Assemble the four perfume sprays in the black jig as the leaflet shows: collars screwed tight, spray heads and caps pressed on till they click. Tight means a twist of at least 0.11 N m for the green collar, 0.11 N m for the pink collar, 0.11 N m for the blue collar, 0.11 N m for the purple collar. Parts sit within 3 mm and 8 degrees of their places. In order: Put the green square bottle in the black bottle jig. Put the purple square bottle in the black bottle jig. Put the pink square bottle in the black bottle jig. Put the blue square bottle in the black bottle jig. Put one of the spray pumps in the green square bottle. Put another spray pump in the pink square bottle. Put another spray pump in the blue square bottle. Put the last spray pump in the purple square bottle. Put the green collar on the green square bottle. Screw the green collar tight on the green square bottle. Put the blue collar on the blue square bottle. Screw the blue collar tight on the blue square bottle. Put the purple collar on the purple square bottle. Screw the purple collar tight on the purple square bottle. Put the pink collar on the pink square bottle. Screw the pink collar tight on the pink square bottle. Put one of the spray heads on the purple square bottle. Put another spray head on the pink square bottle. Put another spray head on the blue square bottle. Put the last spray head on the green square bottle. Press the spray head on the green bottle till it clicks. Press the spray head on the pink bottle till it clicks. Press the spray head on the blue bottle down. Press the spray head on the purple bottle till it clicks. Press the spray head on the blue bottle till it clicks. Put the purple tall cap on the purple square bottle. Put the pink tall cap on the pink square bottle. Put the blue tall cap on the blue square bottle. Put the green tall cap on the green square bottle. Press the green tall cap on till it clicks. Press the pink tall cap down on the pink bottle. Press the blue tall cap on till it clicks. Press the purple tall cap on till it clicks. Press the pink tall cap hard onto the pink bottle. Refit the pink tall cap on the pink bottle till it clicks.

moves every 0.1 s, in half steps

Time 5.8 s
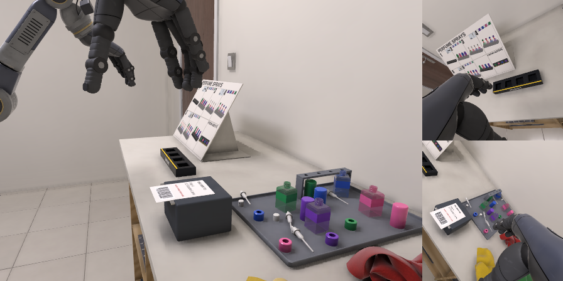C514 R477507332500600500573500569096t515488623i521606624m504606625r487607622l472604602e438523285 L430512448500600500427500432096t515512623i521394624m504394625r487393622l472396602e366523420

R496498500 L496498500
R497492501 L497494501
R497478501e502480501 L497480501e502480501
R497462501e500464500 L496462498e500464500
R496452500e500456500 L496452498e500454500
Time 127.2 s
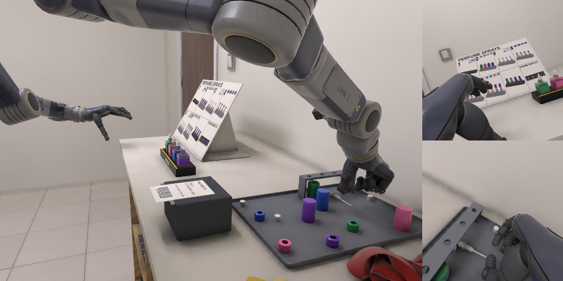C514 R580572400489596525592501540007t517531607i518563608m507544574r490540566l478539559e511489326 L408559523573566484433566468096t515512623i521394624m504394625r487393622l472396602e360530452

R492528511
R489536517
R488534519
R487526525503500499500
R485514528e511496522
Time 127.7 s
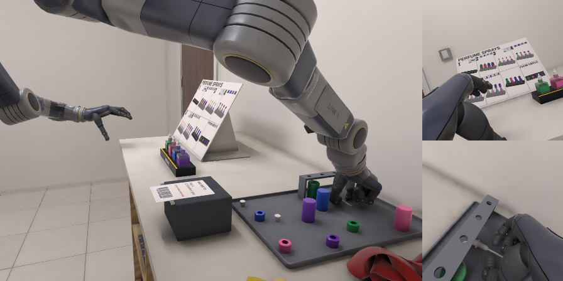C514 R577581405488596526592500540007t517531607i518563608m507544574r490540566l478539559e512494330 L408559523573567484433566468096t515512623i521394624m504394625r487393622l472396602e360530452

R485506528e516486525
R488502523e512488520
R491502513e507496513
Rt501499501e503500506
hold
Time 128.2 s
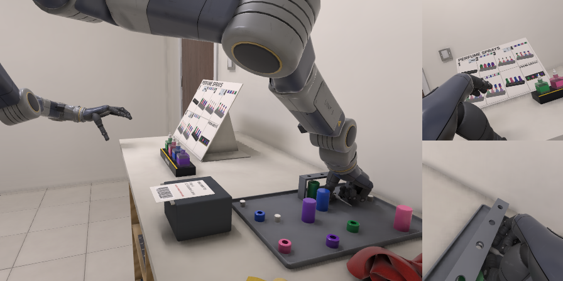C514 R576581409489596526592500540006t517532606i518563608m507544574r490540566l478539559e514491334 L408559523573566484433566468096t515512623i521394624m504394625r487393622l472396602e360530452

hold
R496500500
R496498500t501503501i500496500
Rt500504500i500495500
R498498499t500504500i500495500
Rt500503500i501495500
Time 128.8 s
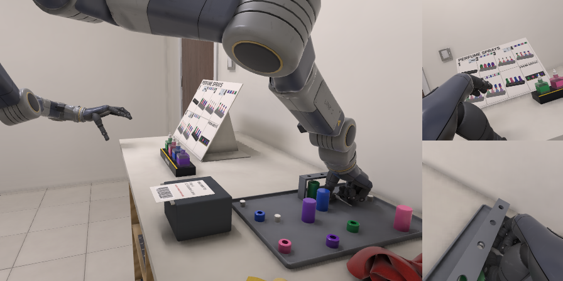C514 R575581409489596526592500540001t517535606i518558608m507544574r490540566l478539559e514491334 L408559523573566484433566468096t515512623i521394624m504394625r487393622l472396602e360530452

Ri501495500
Rt500499500i500499500
Rt500500498i500498498m500500499r500500499
R496496500t501502497i501496497m500500497r500500497l501501498
R496496498i501497498
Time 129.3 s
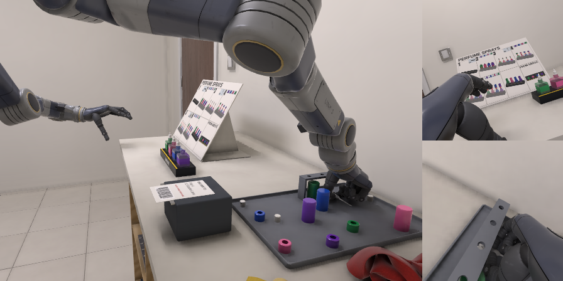C514 R575581409489596526592500540000t518535605i519555607m507544572r490540564l479540558e514491334 L408559523573566484433566468096t515512623i521394624m504394625r487393622l472396602e360531452

R502492492t500503499m500500497r500500497l501500497
R506490485t500501500i500499500m500500497r500500497l500500498
R507486479m500500497l500500498
R506486476r500501498
R503488486t500502500i500498499
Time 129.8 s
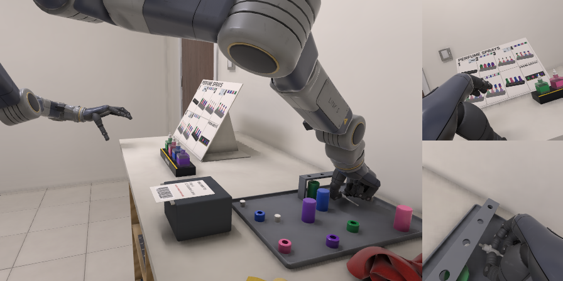C514 R577578405489596526592500540000t518535605i519555608m507544568r490540561l479540555e513491331 L408559523573566484433566468096t515512623i521394624m504394625r487393622l472396602e360531452

hold
hold
hold
R506478480
R515462463498496499500
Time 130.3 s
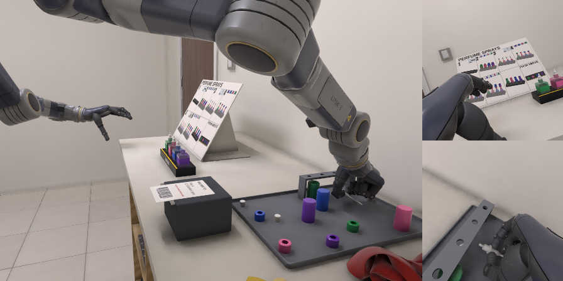C514 R579575402489596525591500540000t518535606i519555608m507544568r490541560l479540555e512491329 L408559523573566484433566468096t515512623i521394624m504394625r487393622l472396602e360530452

R522468453498482499500
R526484450500470500500e477564497
R521508459500470500500e484562514
R508532480500478500500e497544528
R500538496500488500500t500503499i500497499
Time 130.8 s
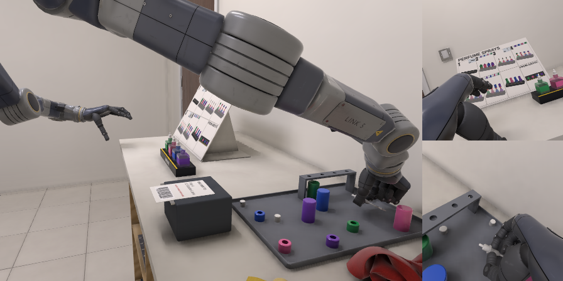C514 R584577393483596522581501559000t518535606i519555608m507544568r490541560l479540555e508502329 L408559523573567484433566468096t515512623i521394624m504394625r487393622l472396602e360530452

R498528499m500500499r500501499l500501499
R498516499m500501498
R496510498t500502499i500498499m500500499
Rt501502499
R498500499m500500501r500500501
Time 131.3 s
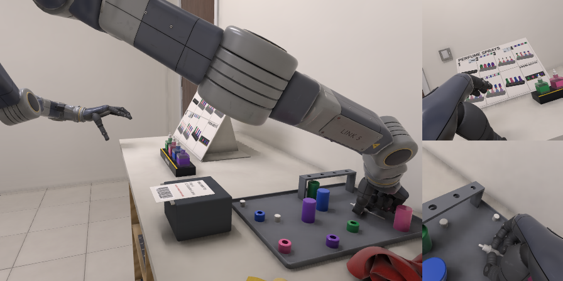C514 R583581393483596522580500560000t518535606i519555608m507544567r490542559l478541554e507505331 L408559523573566484433566468096t515512623i521394624m504394625r487393622l472396602e360530452

Rl500499501
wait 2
Rt500501500i500499500
Rt500500501i500499500l500501499
Rt500498500i500502500
Rt500497500i500503500
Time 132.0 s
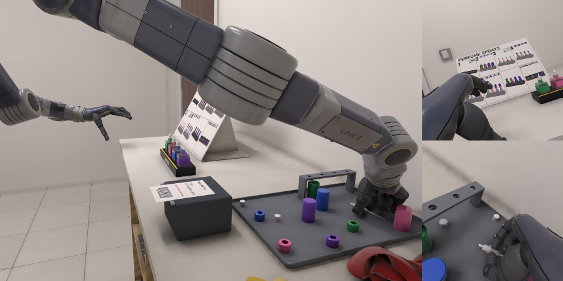C514 R584581393483596522580500559001t518534606i519556608m507544567r490542560l478541554e507505331 L408559523573566484433566468096t515512623i521394624m504394625r487393622l472396602e360530452

Rt500495501i499504500
Rt500492501i499510500m500500502r500499501l500500501
R498498499t499488501i498514500r500499503l500500502
Rt499488501i498513499m500499505r500498503
Rt499491500i499504500r500499503l500500502
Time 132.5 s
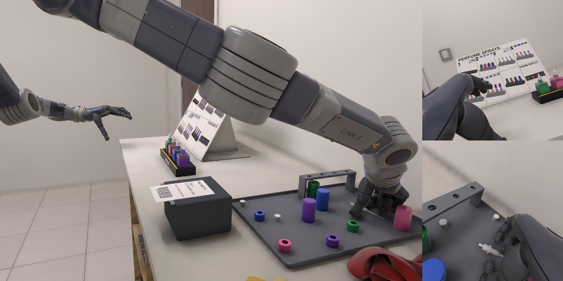C514 R584581393483596522580501559021t517522607i517571607m507543571r490540563l478541556e507505332 L408559523573566484433566468096t515512623i521394624m504394625r487393622l472396602e360530452

Ri500499500m499500504
Rr500501502l501499503
Rt500502500l501498503
Rt500504500
hold
R498498499t500503500
R498496499i501497500m500500499l500500499
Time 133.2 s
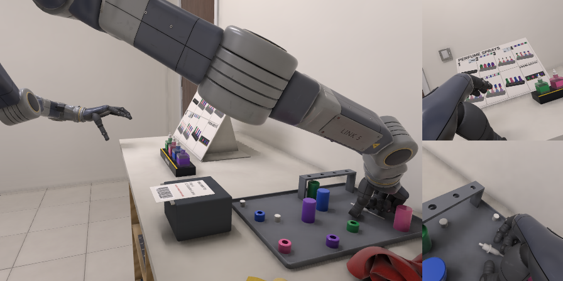C514 R583581393483596522580501559019t517522606i517569607m506544574r490541566l479539560e507505331 L408559523573566484433566468096t515512623i521394624m504394625r487393622l472396602e360530452

R499484502489500492500m500500497r500500497l500501498
R495466504471500478500t500502499l501500497
R492458507459500470500t500502500i500498500m500500502r500500501l500500501e533396485
R488466505459500470500t500501500i500499500m500500503l500500502e541386512
R489472508462500473500t500503500i500497499m500500501r500500501l500500501
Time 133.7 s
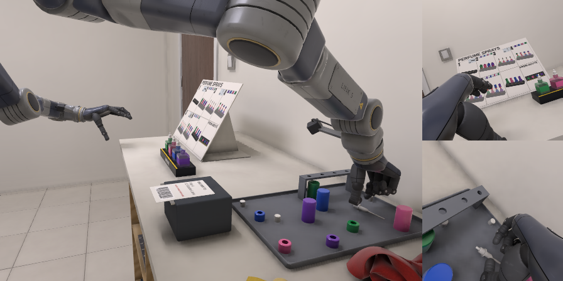C514 R583574393502600496580501560014t517525606i518566607m506544574r490540565l479539559e513486329 L408559523573566484433566468096t515512623i521394624m504394625r487393622l472396602e360530452

R490474506462500473500t500501500i499500500m500500501r500500501l500500501
R493470505458500469500t500503499i500498499m500500499r500500499l500500499e519462537
R495474506459502467500t500500501i500500501m500500501r500500501l500500501e518484543
R495492506465502472500t500502500i500497500m500500499r500500499l500500499
R494504503476502481500t501500500i500500501m500500501r500500501l500500501
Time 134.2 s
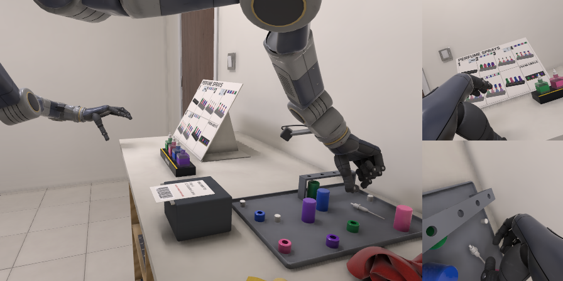C514 R583568394528588461581500559011t517528606i518564608m506543574r490540565l478539559e518478339 L408559523573566484433566468096t515512623i521394624m504394625r487393622l472396602e360530452

R496504500489500492500t501501500
R498500499496500498500t500501500i500501500
R498498499
hold
R496506498
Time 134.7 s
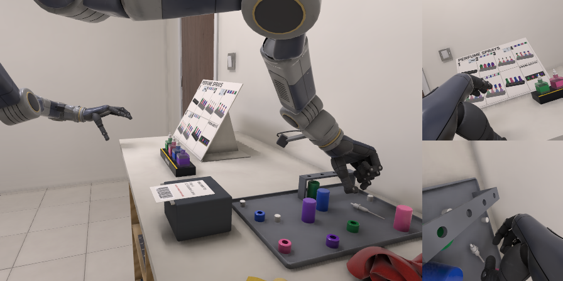C514 R583569394531585457581500559010t517529606i518565608m506543574r490541566l478539560e519479341 L408559523573566484433566468096t515512623i521394624m504394625r487393622l472396602e360530452

R498522499500498500500
R500534500500496500500
R501538498501496498500
R499536497e493538501
R496528498e493538501
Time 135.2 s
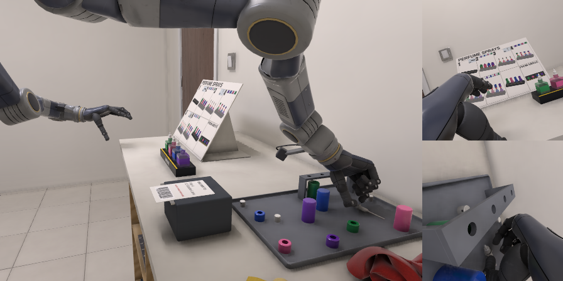C514 R583578394532585458580500561010t517529606i518565608m506543574r490541566l478539560e518486342 L408559523573566484433566468096t515512623i521394624m504394625r487393622l472396602e360530452

R496518498e495528502
Re498514504
hold
R498502499
Ri500500501
hold
R498500499
R498498499t500505501i500496501
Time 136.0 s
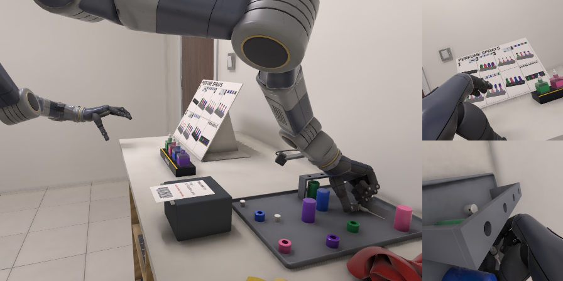C514 R583580394533585458580500561010t517529606i518565607m506543574r490541566l478539560e517490342 L408559523573566484433566468096t515512623i521394624m504394625r487393622l472396602e360530452

hold
Rt500504500i500495500
Ri501494500
Rt500501500
Rt501501500i501495500
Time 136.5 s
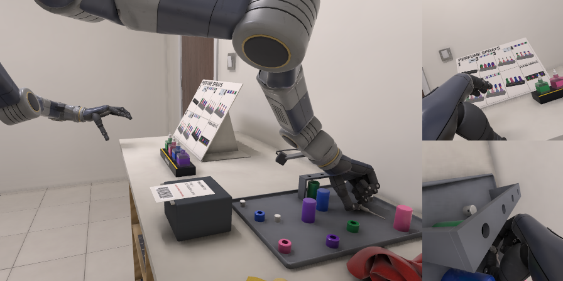C514 R583579394533585458580500561002t517534606i518560608m506543574r490541566l478539560e517489342 L408559523573566484433566468096t515512623i521394624m504394625r487393622l472396602e360530452

Rt500502500i500494500
R495500497t500498499i500499499
R496496495t500501498i500497498m500500499r500500499l501500499
R497488496t500504497i501495496m500500497r500500497l501500497
R498478499t500503499i500497499
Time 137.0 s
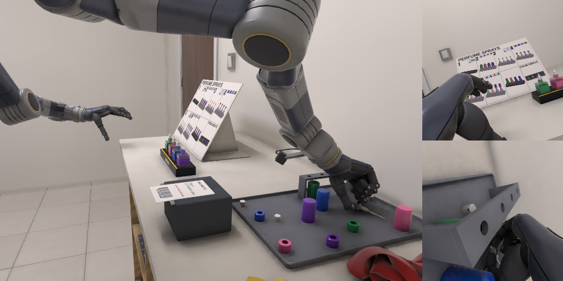C514 R583579394532585458580500561002t517534606i518558608m506543573r491541565l479539559e517489341 L408559523573566484433566468096t515512623i521394624m504394625r487393622l472396602e360530452

R497470501t500501500i500498499m500500497r500500497l500500497
R497474501m500500497r499500497
R498484499m500500497l500501498
Rr500501498
hold
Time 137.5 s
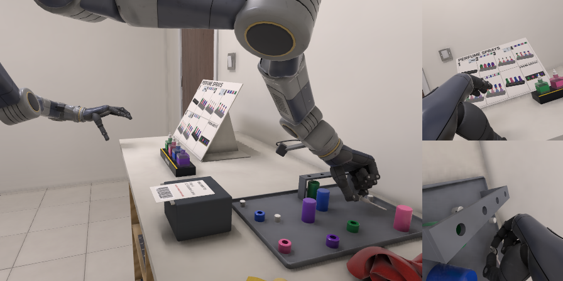C514 R583574394532585458580500561002t517534606i518558608m506543568r490541560l479540555e518486340 L408559523573566484433566468096t515512623i521394624m504394625r487393622l472396602e360530452

hold
R483474507504502505500
R463450519510506507500
R441438535517508511500e499464481
R421440547524510515500e499470486
